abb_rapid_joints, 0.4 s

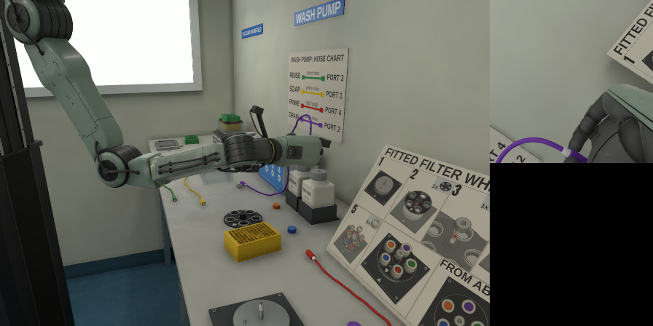R joints 14 21 85 67 -55 26, 770 60 245, 28 95 -12, 95 -29 -8, 1, tips 22 42 128, 24 69 130, 8 54 75, -14 52 67. Torso joints 753. Base. Camera 642 -867 458, -6 96 -29, 100 6 -1
MoveAbsJ [13.9,21.4,84.9,67.5,-55.3,25.9], vmax, fine, tool0;
g_MoveTo 0.7;
Set_thumb [22.3,41.7,128.3];
Set_index [24.5,68.5,129.8];
Set_middle [7.9,54.4,75.3];
Set_ring [-14.2,52.1,67.2];
Set_torso [753.2];
Set_base [0.0,0.0,0.0];

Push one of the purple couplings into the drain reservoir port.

MoveAbsJ [9.9,24.1,72.6,73.5,-47.0,17.4], vmax, fine, tool0;
g_MoveTo 0.0;
Set_thumb [24.1,51.9,123.6];
Set_index [26.4,58.4,124.5];
Set_middle [7.9,54.4,75.2];
Set_ring [-14.3,52.2,67.2];
